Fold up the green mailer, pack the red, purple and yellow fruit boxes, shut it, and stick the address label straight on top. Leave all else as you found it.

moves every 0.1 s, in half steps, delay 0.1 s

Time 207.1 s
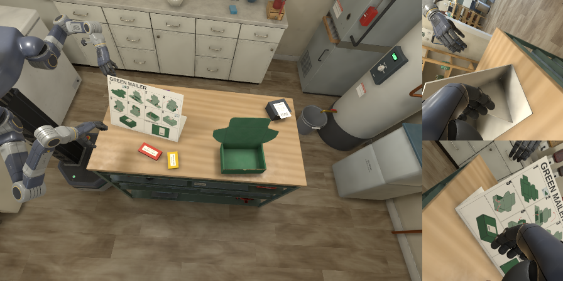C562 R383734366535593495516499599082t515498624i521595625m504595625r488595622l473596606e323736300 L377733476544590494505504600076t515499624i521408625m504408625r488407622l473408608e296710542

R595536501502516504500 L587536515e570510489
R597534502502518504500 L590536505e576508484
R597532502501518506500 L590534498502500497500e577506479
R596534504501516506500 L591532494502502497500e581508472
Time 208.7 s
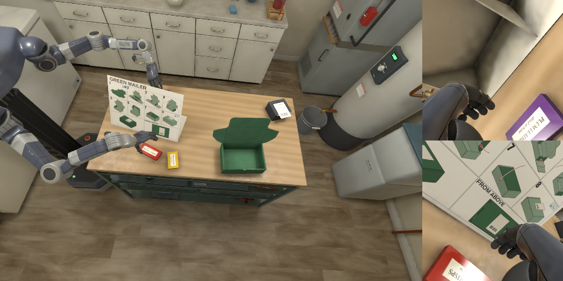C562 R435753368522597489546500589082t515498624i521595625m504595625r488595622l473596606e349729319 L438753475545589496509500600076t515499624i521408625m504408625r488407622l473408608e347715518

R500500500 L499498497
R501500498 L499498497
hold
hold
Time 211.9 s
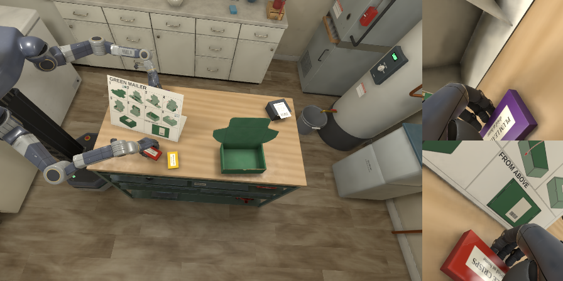C562 R437770366522597488548500588053t516513625i521580625m504581626r487581621l473576610e346738321 L438769475546589496509500600048t515484624i521421625m504421625r488429622l473426609e345723518

R498488499t500525495i500485498m500491498r501497500 L498488499t502471493i500520497m501511498
R498466499t499524496e509478497 L498464499t501472494i500519497
R497438501t499523496i499486498e513464494 L498436499t501474494i499518497m500510498
R496418499e517456497 L497414501t502475495m500508498
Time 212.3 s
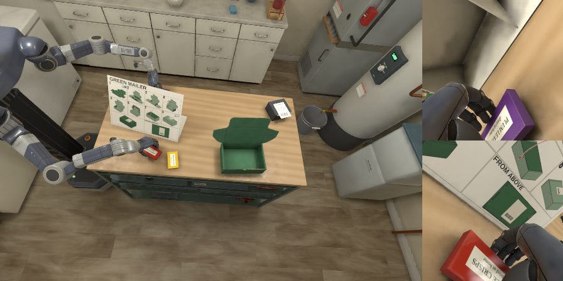C562 R437765366521597488548500588054t516512624i521580625m504581626r488581622l473576610e347736320 L438765474545589496509500600047t515484624i522420626m504423625r488429622l473426609e345722518

R483416501500498500500t500525496e512458493 L480412501t502476495i498517497
R460428499499494497500t500527495i500484498 L453428505
R435446497498490496500t500530494i500483497m500490498 L430448508499498502500e451484544
R412460499499486494500 L410462509496496502500t502475495i499518497e433488554
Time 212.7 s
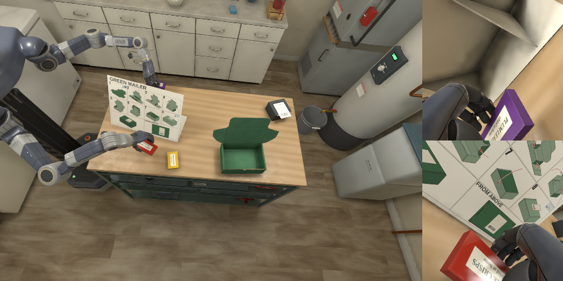C562 R431749366523597488545500589054t515512624i521580625m504581625r488581622l473576610e347729317 L431748475545589496509500600048t515484624i521420626m504423625r488429622l473426609e343714522

R402468499499484494500 L400468510t502474494i499519496
R400470498499484494500t501530494 L396470508499498502500
R399472500499484494500e455514467 L398472504499498502500e424496538
R400472498499484494500e455512470 L399474500t502472494e424492534
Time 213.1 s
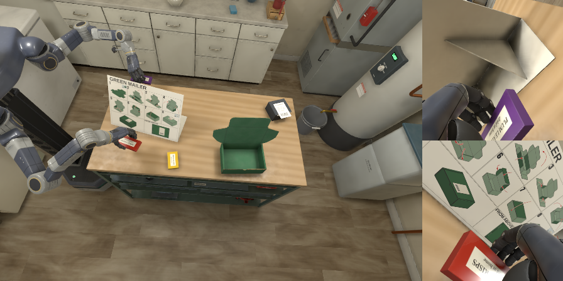C562 R411741366529595490534499594053t515512624i521580625m504581625r488581622l473576610e338732308 L410741477545589496506501600047t515484624i521420625m504423625r488429622l473426609e326712534

R400472498499482494500e456510473 L398472497499498502500e425494526
R400472498498482496500 L399470493e425496522
R400472498498484496500 L398470487499500502500e430490515
R400472498499484494500 L401470479e432486512
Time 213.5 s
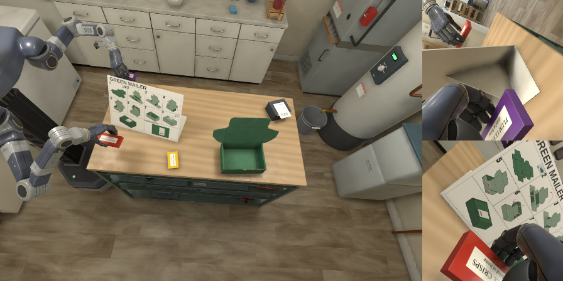C562 R389735365535593493522499598053t515512624i521580625m504581625r488581622l473576610e328735302 L388735476545589496505502600047t515484624i521420625m504423625r488429622l473426609e308711540

R400472498499484494500 L405470470501500503500e444486508
R400472498499484494500 L409470460501498503500e450480503
R400470498498482496500 L414470449501498503500e461470500
R400470498498482496500 L421472438502498504500
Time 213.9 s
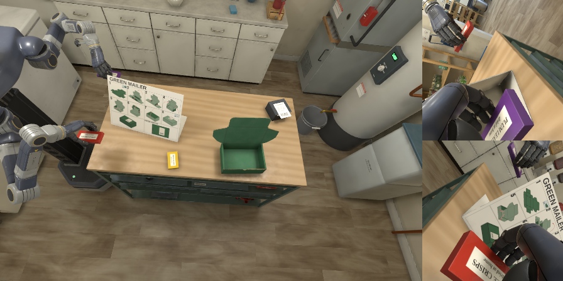C562 R368729365541591496510500599053t515512624i521580625m504581625r488581622l473576610e318736298 L367729469544590497504501600047t515484624i521420625m504423625r488429622l473426609e294707542

R423478499499488497500 L442478447
R464490500 L472490474
R492498502502498501500 L496498495500500500500
L502500501
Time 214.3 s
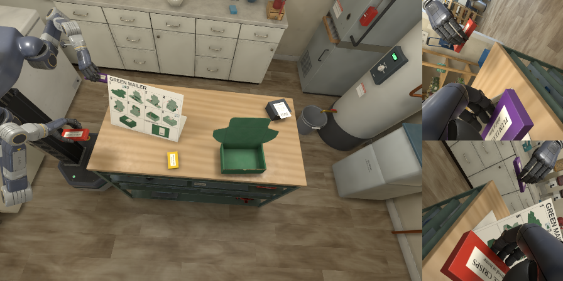C562 R355725365543590498503500600053t515512624i521580625m504581625r488581622l473576610e313735295 L357725460543590499503500600047t515484624i521420625m504423625r488429622l473426609e291701541

hold
hold
hold
R496496499 L496498499
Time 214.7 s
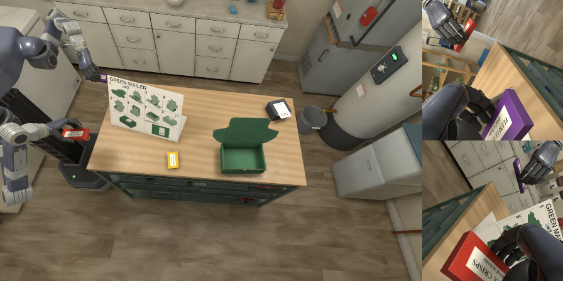C562 R355726365542591499503500600053t515512624i521580625m504581625r488581622l473576610e313736295 L358725460543590499503500600047t515484624i521420625m504423625r488429622l473426609e292701541

R496496499
hold
hold
B499498501
L497498501 B496491503
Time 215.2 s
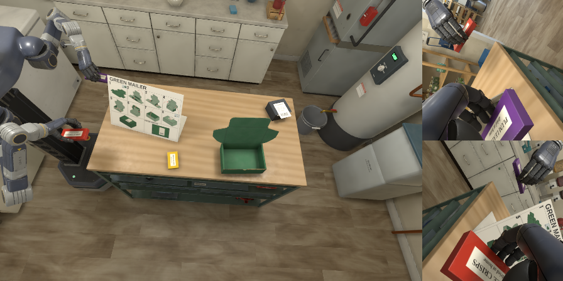C562 R355725365542591499503500600053t515512624i521580625m504581625r488581622l473576610e313735295 L357725460543590499503500600047t515484624i521420625m504423625r488429622l473426609e291701541

B492481507
B488471511
B484462514
B481454517
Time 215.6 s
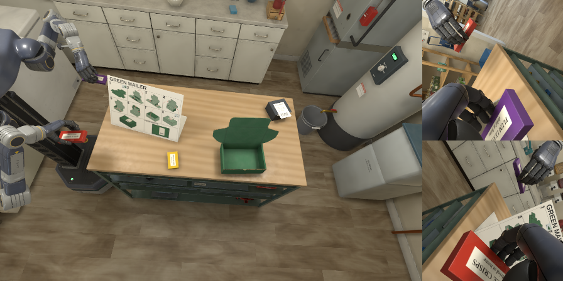C562 R353725360542591499501500600053t515512624i521580625m504581625r488581622l473576610e312736289 L353725455543590500501500600047t515484624i521420625m504423625r488429622l473426609e285701534

B479448519
B477444521
B476441522
B475439523
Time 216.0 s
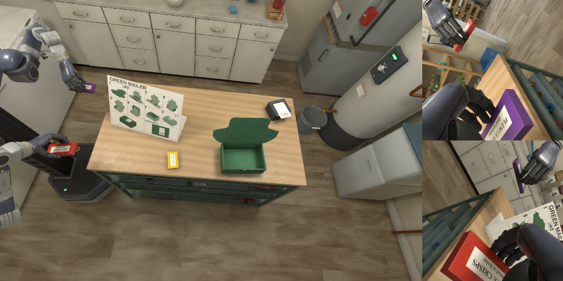C562 R346725342542591502495500600053t515512624i521580625m504581625r488581622l473576610e310736269 L341725437543590502495500600047t515484624i521420625m504423625r488429622l473426609e269701513

Rt502529495m501490498 B475440523
B476442522
B478445520
B480450519
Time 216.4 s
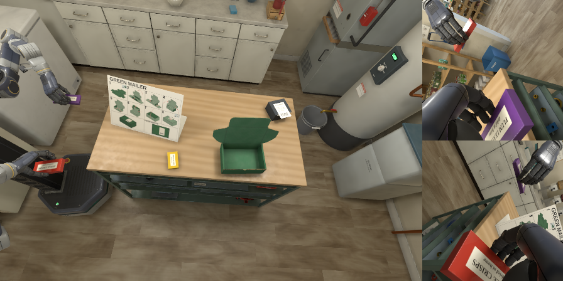C562 R339725321542591505488500599053t515512625i521580625m504581625r488581622l473576610e309735246 L328725415542590506488499599047t515484624i521420625m504423625r488429622l473426609e251701486

Lt503473494m501508498 B482456517
B485464513
B489473510
B493483507
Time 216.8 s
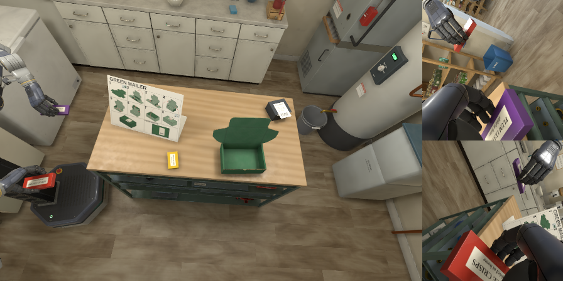C562 R336725304542591508483500599053t516512625i521580625m505580625r488581622l473576610e310736229 L320725398542590508483499599047t515484624i521420625m504423625r488429622l473426609e240701465

hold
B500497503
B500493509
B500485517
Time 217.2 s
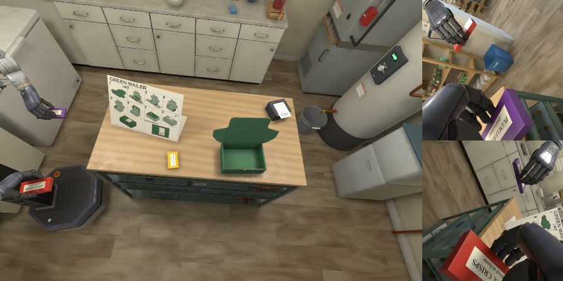C562 R336725301542591508481500598053t516512625i521580625m505580625r488581622l473576610e310735225 L318725395542590508482500598047t515484624i521420625m504423625r488429622l473426609e237701460

B500478523
B500472530
B500467537
B501462543
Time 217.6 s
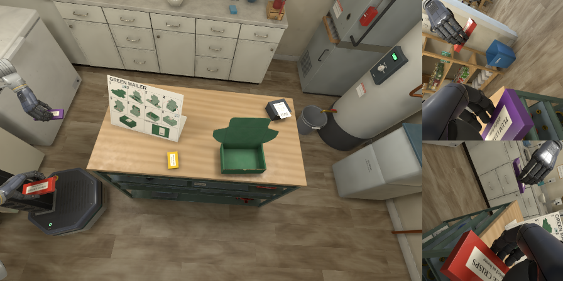C562 R339725299541591511475500597053t516512625i521580625m505580625r488581622l473576610e319736221 L316725391541590511475500597047t515484624i521420625m504423625r488429622l473426609e230701451

L499500502 B501456549
B501451555
B502447560
B502443564
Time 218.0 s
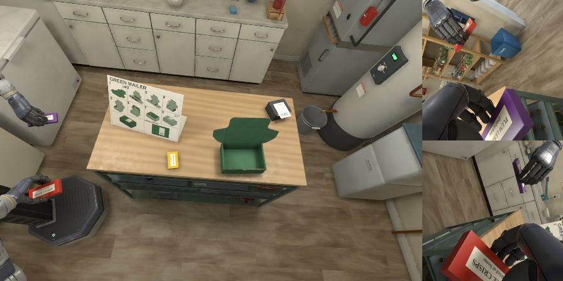C562 R348725296539591516461500592053t516512625i521580625m505580625r488581622l473576610e339735215 L310725383539590517461500592047t515484624i521420625m504423625r488429622l473426609e217701429

B502440568
B503437572
B504434575
B504431577
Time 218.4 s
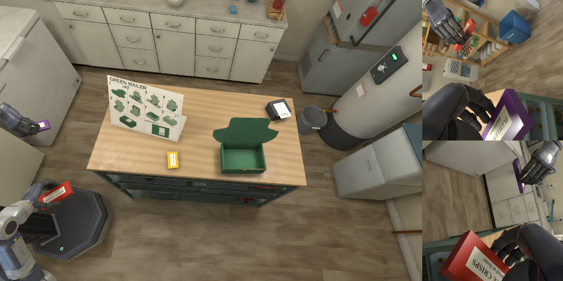C562 R362725292534591525440500580053t516512625i521580625m505580625r488581622l473576610e377735212 L305725368534590526440500580047t515484624i521420625m504423625r488429622l473426609e202701386

B503430578
B503430579
Lt501473494m501508498 B504429579
B504429579
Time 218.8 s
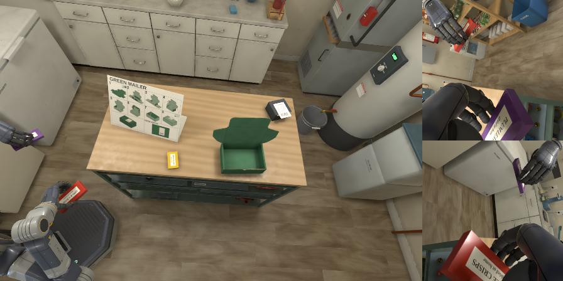C562 R375725291528591532425500566053t516512625i521580625m505580625r488581622l473576610e403735215 L304725354528590532425500566047t515484624i521420625m504423625r488429622l473426609e199701355

B504431579
B504432577
B503434574
B503437572
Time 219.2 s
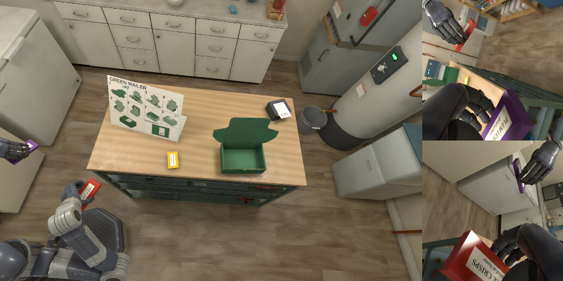C562 R390725295519591538411500546053t516512625i521580625m505580625r488581622l473576610e435735228 L306725338519590538411500546047t515484624i521420625m504423625r488429622l473426609e204701315

B503440568
Rt500530494 B502443564
B501447560
B501451555
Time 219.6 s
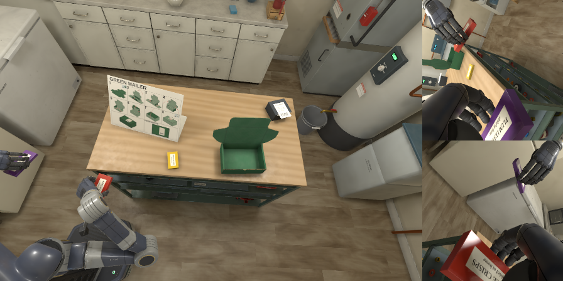C562 R402725300511591541403500526053t515512625i521580625m505580625r488581622l473576610e460735244 L310725326511590541404500526047t515484624i521420625m504423625r488429622l473426609e216701281

B501456549
B501462543
B501468536
B501473530
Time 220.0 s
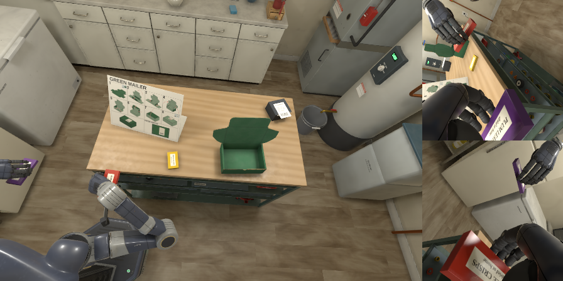C562 R410725306504591542401500511053t515512625i521580625m505580625r488581622l473576610e476735259 L316725317504590543401499511047t515484624i521420625m504423625r488429622l473426609e229701258

B500479524
B500486517
B500492509
B500496503
